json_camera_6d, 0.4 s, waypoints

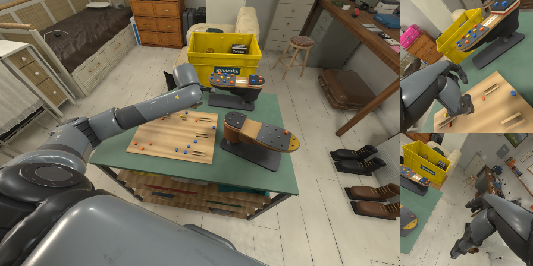R 477 -132 205, 0 61 79, 36 -74 57, 96, tips 17 -13 122, 29 106 123, 6 107 125, -18 107 121. L -14 -139 708, -1 61 79, -16 78 -60, 14, tips 17 -25 107, 26 -67 109, 6 -44 75, -13 -40 67. Base. Head 21 53. Camera 1365, 0 -61 -79
{"right": {"position": [0.477, -0.132, 0.205], "rotation": [-0.933, -0.287, 0.219, 0.361, -0.741, 0.567], "gripper": 0.096, "thumb": [0.017, -0.013, 0.122], "index": [0.029, 0.106, 0.123], "middle": [0.006, 0.107, 0.125], "ring": [-0.018, 0.107, 0.121]}, "left": {"position": [-0.014, -0.139, 0.708], "rotation": [0.987, 0.132, -0.090, -0.159, 0.781, -0.605], "gripper": 0.014, "thumb": [0.017, -0.025, 0.107], "index": [0.026, -0.067, 0.109], "middle": [0.006, -0.044, 0.075], "ring": [-0.013, -0.040, 0.067]}, "base": [0.000, 0.000, 0.000], "head": [0.369, 0.918]}

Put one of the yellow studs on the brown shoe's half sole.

{"right": {"position": [0.477, -0.131, 0.205], "rotation": [-0.933, -0.287, 0.219, 0.361, -0.741, 0.566], "gripper": 0.096, "thumb": [0.017, -0.013, 0.122], "index": [0.029, 0.106, 0.124], "middle": [0.006, 0.107, 0.125], "ring": [-0.018, 0.107, 0.121]}, "left": {"position": [-0.106, -0.112, 0.823], "rotation": [0.998, 0.049, -0.027, -0.055, 0.790, -0.610], "gripper": 0.014, "thumb": [0.018, -0.026, 0.107], "index": [0.026, -0.067, 0.109], "middle": [0.006, -0.044, 0.075], "ring": [-0.013, -0.040, 0.066]}, "base": [0.000, 0.000, 0.000], "head": [0.368, 0.918]}
